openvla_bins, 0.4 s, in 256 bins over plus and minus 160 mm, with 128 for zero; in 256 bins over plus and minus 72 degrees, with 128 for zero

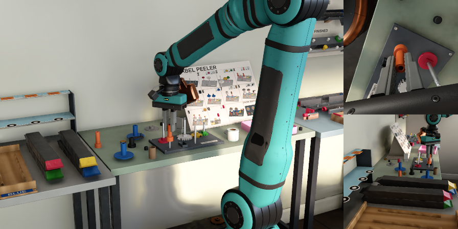R -7 45 1549, 1 96 28, -90 -12 42, 13. Camera 568, -1 -96 -28

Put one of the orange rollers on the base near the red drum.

128 138 131 128 128 128 1
